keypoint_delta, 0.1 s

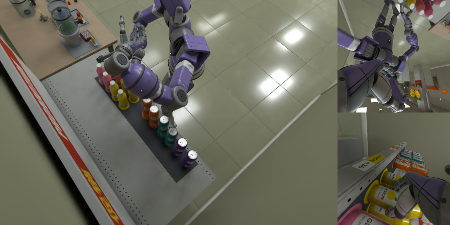R -195 1146 733, -72 36 -59, 64 3 -77, 47, tips 15 15 124, 21 77 126, 4 78 125, -13 78 121. L -115 608 674, -8 -35 93, -53 -78 -34, 77, tips 15 -1 125, 21 -92 125, 4 -93 126, -12 -93 122. Base. Camera 1214, 6 90 42, 100 -7 0

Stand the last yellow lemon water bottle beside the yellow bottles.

R500500500510501489491501512t499522496i500488498m500493498r500497500 L500500500t500500500i500500500m500500500r500500500 B500500500
